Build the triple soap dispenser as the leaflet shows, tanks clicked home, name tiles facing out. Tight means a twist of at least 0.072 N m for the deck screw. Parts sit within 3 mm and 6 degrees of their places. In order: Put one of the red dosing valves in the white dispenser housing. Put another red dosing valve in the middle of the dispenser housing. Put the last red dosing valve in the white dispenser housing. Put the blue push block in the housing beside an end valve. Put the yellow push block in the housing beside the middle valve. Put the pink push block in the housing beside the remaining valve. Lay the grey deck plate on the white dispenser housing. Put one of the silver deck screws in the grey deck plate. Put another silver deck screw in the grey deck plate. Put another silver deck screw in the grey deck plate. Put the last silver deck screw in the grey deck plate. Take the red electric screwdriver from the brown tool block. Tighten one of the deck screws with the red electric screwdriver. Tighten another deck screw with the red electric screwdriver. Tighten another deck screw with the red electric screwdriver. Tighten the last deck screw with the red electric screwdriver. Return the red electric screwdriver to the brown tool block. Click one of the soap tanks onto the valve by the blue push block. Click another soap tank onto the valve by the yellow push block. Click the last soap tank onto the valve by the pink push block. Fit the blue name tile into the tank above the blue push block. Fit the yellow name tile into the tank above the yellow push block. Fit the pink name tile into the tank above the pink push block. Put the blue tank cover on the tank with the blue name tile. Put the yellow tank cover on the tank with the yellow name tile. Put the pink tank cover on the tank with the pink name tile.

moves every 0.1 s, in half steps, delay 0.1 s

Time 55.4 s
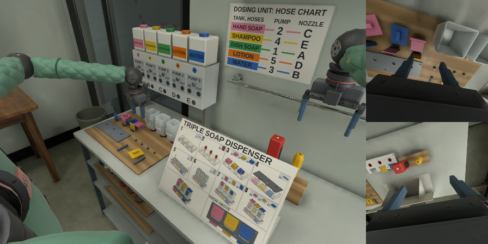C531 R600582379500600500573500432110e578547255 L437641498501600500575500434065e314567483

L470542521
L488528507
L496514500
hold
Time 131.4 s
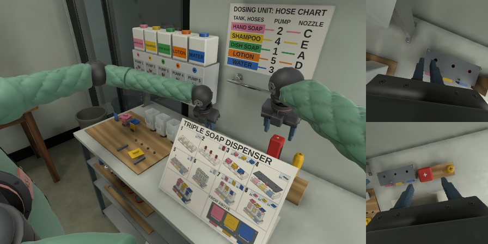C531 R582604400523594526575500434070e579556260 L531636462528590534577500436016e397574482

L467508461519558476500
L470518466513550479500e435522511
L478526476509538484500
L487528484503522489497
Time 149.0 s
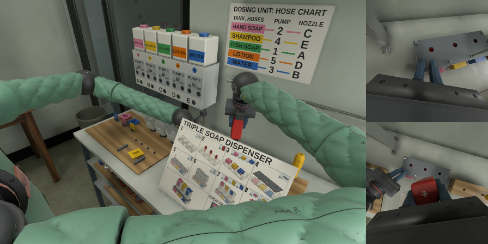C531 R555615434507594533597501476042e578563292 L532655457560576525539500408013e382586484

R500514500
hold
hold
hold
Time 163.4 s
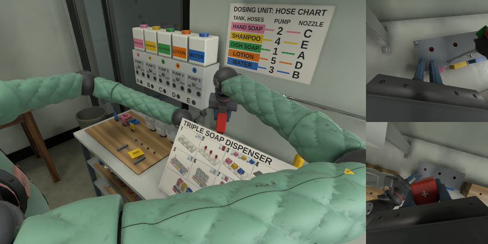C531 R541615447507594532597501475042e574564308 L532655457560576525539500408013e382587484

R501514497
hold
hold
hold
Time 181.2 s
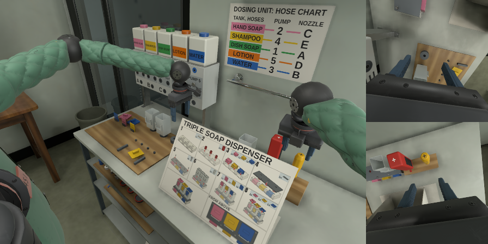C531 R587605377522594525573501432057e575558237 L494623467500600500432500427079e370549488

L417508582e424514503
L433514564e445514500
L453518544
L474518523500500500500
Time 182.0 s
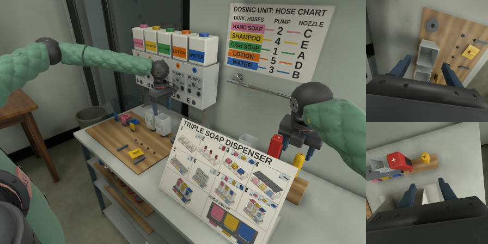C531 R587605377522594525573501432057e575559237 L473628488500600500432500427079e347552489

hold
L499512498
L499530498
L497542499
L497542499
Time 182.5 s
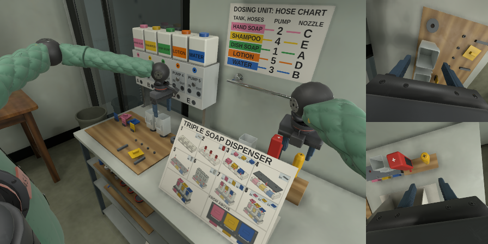C531 R587605377522594525573501432057e575559237 L473632487500600500432500427079e348553489

L497534499e519512501
L497524499e519508501
Le514508501
L497500499500500500460
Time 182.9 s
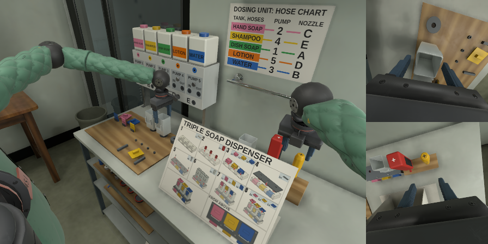C531 R587605377522594525573501432057e575559237 L473640487500600500432500427079e349556489

L497500499500500500460
L497498499500500500460
L497496499500500500460
L497496499500500500460
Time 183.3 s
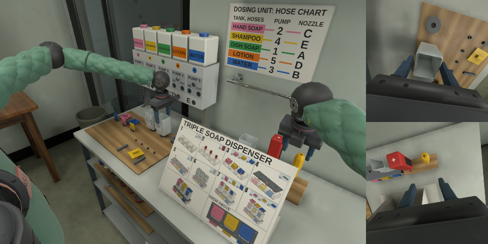C531 R587605377522594525573501432057e575559236 L473640487500600500432500427056e349556489

L497498499500500500490
L499494498500500500490
L499478498500500500490
L499462498
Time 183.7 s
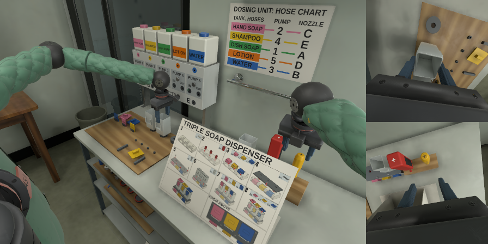C531 R587605377522594525573501432057e575559236 L473640487499600500432500427055e349556489

L502450495
L512448484
L538456461
L561468437e578490500
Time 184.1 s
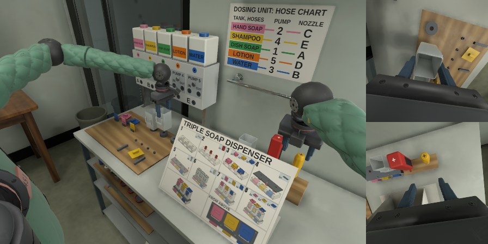C531 R587605377522594525573501432057e575559236 L475630485500600500432500427055e349553489

L579482420e599492498
L590490414e611500494
L595496416499500498500e617502488
L602496423e625502482
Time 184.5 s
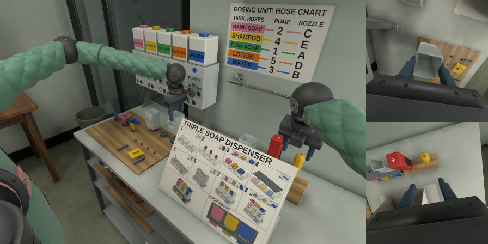C531 R587605377522594525573501432057e575558237 L494627467499600500432499427055e368550489

L607496437
L609496449
L616498457e627512462
L619496467e628510455
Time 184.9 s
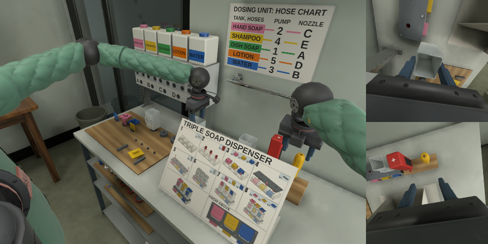C531 R587605377522594525573501432057e575558237 L519627454499600499432499427055e393551484

L618496474e627518448
L617500477e621518442
L596504484
L577506487
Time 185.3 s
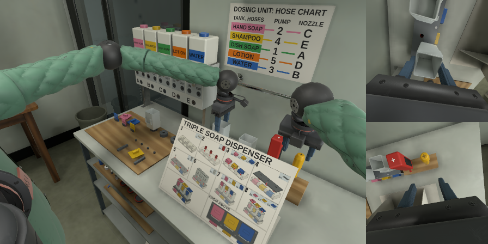C531 R587605377522594525573501432057e575559237 L545627448499600499432499427055e419552473

L548508492
L525510495
L507504501
hold
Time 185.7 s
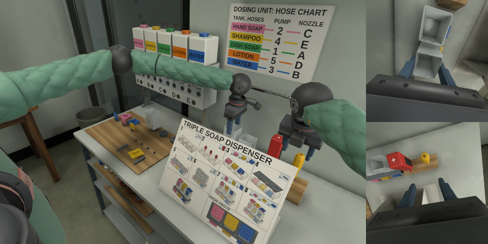C531 R587605377522594525573501432057e575559237 L555630446500600500432499427055e430555467

hold
hold
L498500501
L498504501
L498506501
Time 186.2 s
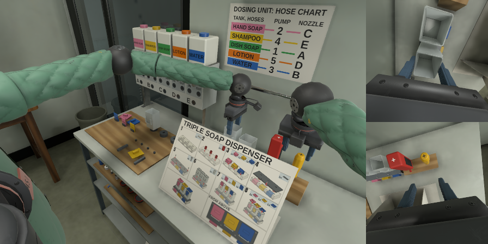C531 R587605377522594525573501432057e575559237 L555630446500600500432500427055e431556467

L497506499
L497508499
L496508500
L496508500
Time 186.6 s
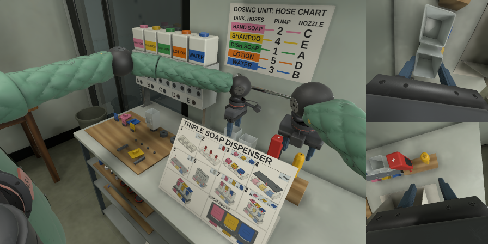C531 R587605377522594525573501432057e575559237 L556633446500600500432500427055e431557467

L497506499
L497506499
L497508499
L497508499
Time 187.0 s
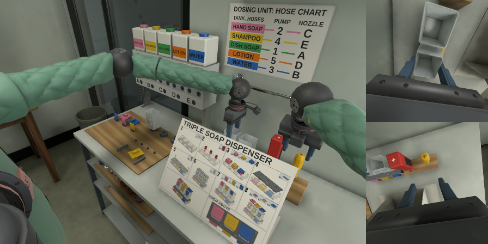C531 R587605377522594525573501432057e575559237 L555635446500600500432500427055e431558467

L497506499e517510489
L497506499
L497512499
L497516499
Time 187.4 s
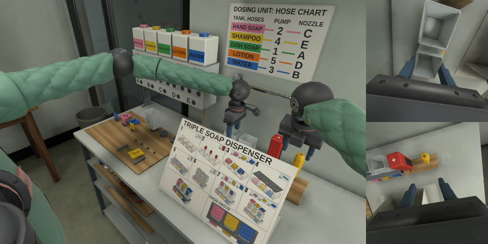C531 R587604377522594525573501432057e575558237 L556636446500600500432500427055e431558466

L496520500
R498498501
L497516499
L497510499
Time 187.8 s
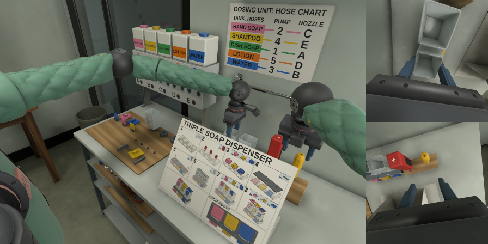C531 R587605377522594525573501432057e575558237 L555637446500600500432500427055e432559466

L497506499
L497504499
L497500499
hold
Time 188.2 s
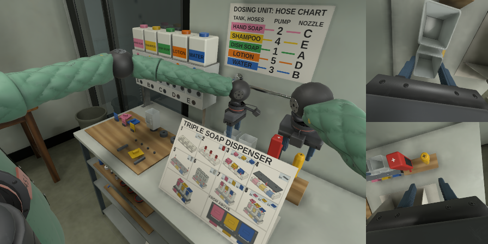C531 R587605377522594525573501432057e575559237 L555637446500600500432500427055e432559466

hold
L497496499
hold
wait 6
L497496499500500500513
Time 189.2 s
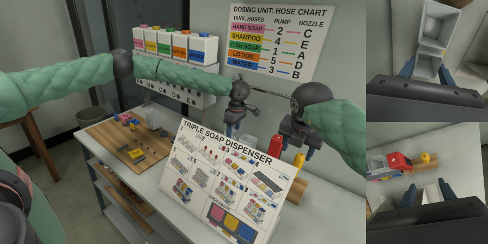C531 R587605377522594525573501432057e575558237 L555637446500600500432500427055e431559466

hold
hold
hold
L496494500
L496478500
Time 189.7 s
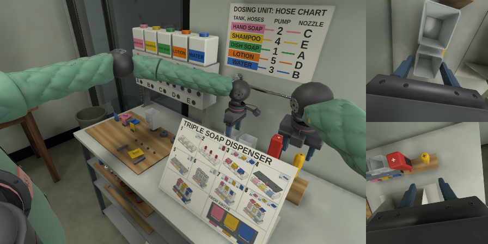C531 R587605377522594525573501432057e575558237 L555637446500600500432500427068e431559466

L496460500
L491450500
L478452501
L444460506e466486521
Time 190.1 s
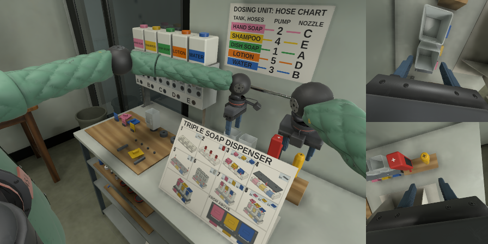C531 R587605377522594525573501432057e575558237 L554629446500600500432500427068e430556467

L411472508500498500503e438486536
L388480512e415490544
L373488510498500501500e406498545
L369494511e398502543
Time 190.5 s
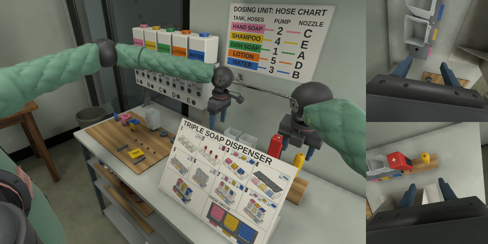C531 R587605377522594525573501432057e575558237 L534623448500600500433501426071e414550476

L370494512e393500538
L367498521e389504534
L372498529498500501503e394508527
L377500543e393504520
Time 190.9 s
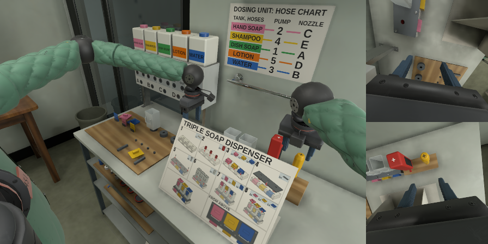C531 R587605377522594525573501432057e575558236 L506623452500600500432500426071e388549485

L384500555500500500504
L390500570
L401496582e400508505
L412498597e413504500
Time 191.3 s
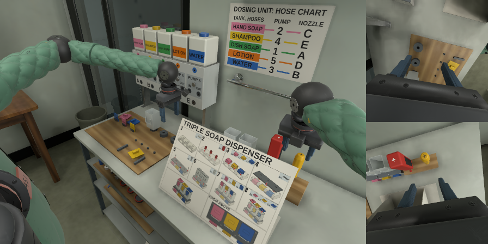C531 R587605377522594525573501432057e575559236 L481623465501600500432501426076e361550489

L423498604501502502503e430510497
L431502607e436514496
L437506601e454508496
L445512590
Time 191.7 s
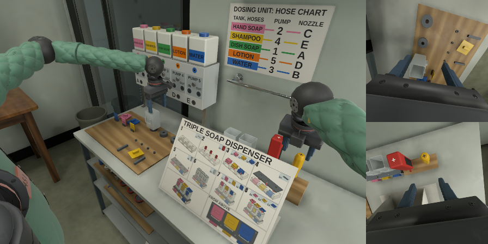C531 R587605377522594525573501432057e575559236 L465623488500600500432500427079e341551488

L458514569
L474518540
L487516521
L495508507
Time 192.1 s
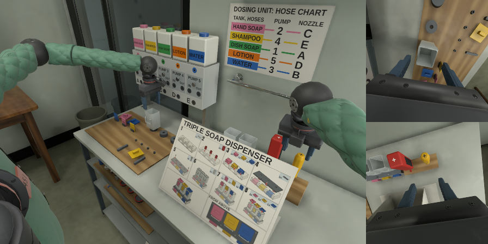C531 R587605377522594525573501432057e575559236 L457627501500600500432500427079e333553487

hold
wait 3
L499498498
L501498497
hold
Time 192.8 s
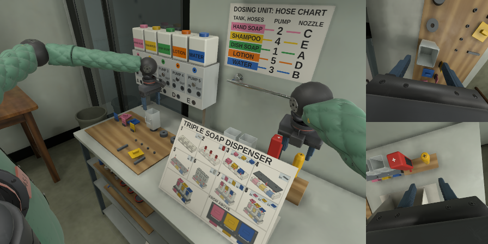C531 R587605377522594525573501432057e575559237 L457628502500600500432500427079e332553487

hold
L497500499
L497512499
L498526496
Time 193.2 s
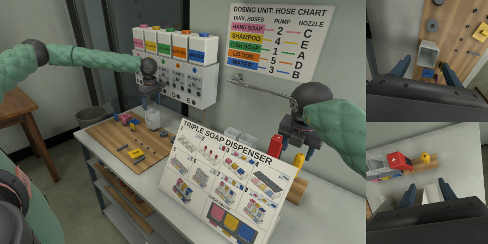C531 R587605377522594525573501432057e575559236 L457629502500600500432500427079e333553487

L499538498
L497542499e523514504
L497536499
L499522498
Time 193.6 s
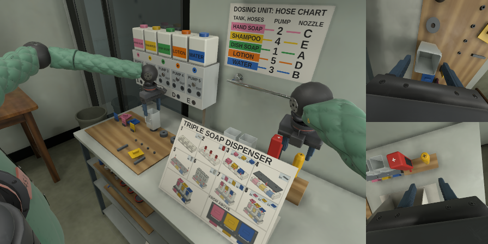C531 R587605377522594525573501432057e575559237 L457638502500600500432500427079e334556488

L499508498
L499500498500500500460
L499498498500500500460
L499498498500500500460
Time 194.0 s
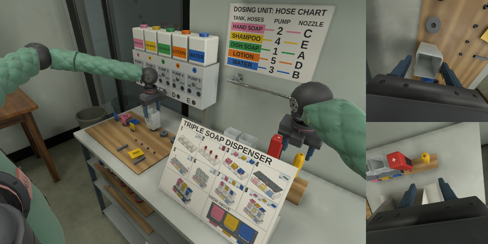C531 R587605377522594525573501432057e575559236 L457640502500600500432500427065e334557488

L497498499500500500460
L497494499500500500490
L497480499500500500490
L499462498500500500490
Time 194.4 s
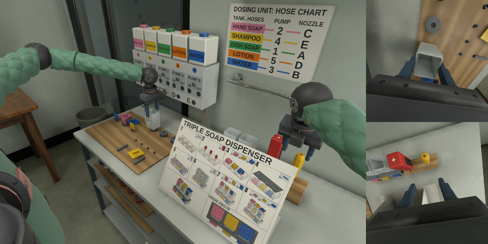C531 R587605377522594525573501432057e575559237 L457640502500600500432500427055e334557488

L502448495
L508442489
L527454471e540484506
L550476450e559492508
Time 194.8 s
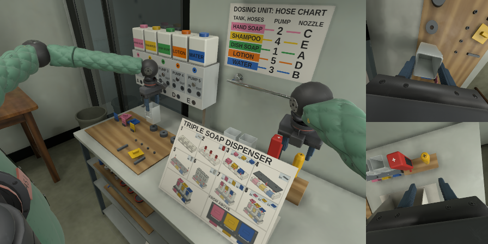C531 R587605377522594525573501432057e575559236 L459629500500600500432500427055e334554487

L572498431e583496509
L582512421e593504508
L588508415e603506505
L590504414499498498500e610506501
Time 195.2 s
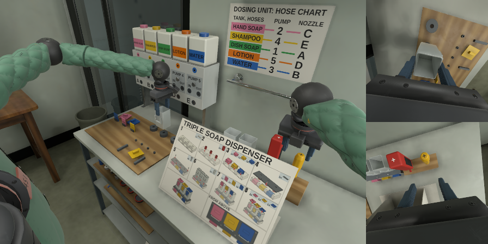C531 R587605377522594525573501432057e575559237 L476629484499600500432500427055e348552489

L589502417e610508497
L591496420e616506491
L597494428500498500500
L603488439
